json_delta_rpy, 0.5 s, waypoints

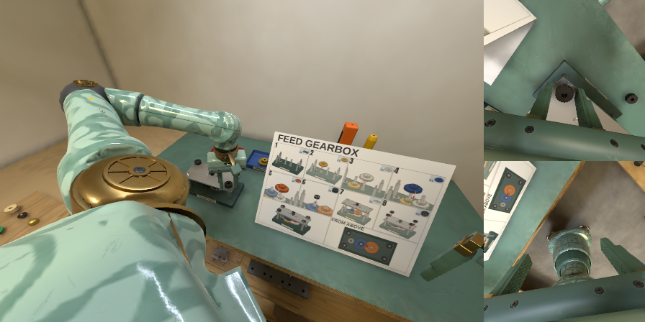R 411 -26 249, 0 0 -100, 0 -100 0, 110. L 284 457 99, 0 0 -100, -94 35 0, 35. Base. Head 62 39. Camera 131 76 524, 37 69 -63, 88 -47 0

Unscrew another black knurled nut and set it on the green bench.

{"right": {"position": {"x": -0.1, "y": -0.1, "z": 0.0}}, "left": {"position": {"x": -0.3, "y": 0.5, "z": 0.0}, "rotation": {"roll": -0.2, "pitch": 0.4, "yaw": -66.2}}, "base": {"forward": 0.0, "left": 0.1, "turn_left": 0.0}}
